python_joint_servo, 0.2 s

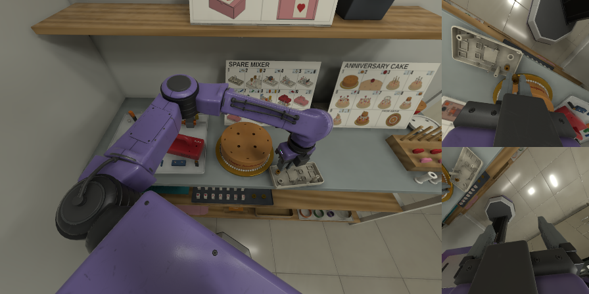R joints 163 74 57 118 8 -152 109, 341 -320 375, 0 0 -100, 0 -100 0, 94. L joints 95 17 85 95 -52 -104 -22, 455 -17 127, -1 1 -100, -74 68 1, 16. Torso joints 779. Base. Head 31 55. Camera 112 36 624, 49 30 -82, 52 -86 0
right.servo_j([2.846, 1.283, 0.988, 2.056, 0.140, -2.645, 1.905])
right.gripper.move(0.094)
left.servo_j([1.661, 0.293, 1.477, 1.652, -0.913, -1.820, -0.391])
left.gripper.move(0.016)
torso.move(0.779)
base.move(0.000, 0.000, 0.000)
head.move(0.542, 0.962)

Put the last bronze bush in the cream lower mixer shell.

right.servo_j([2.845, 1.281, 0.990, 2.058, 0.139, -2.642, 1.905])
left.servo_j([1.599, 0.220, 1.463, 1.581, -0.993, -1.771, -0.459])
left.gripper.move(0.000)
head.move(0.539, 0.962)
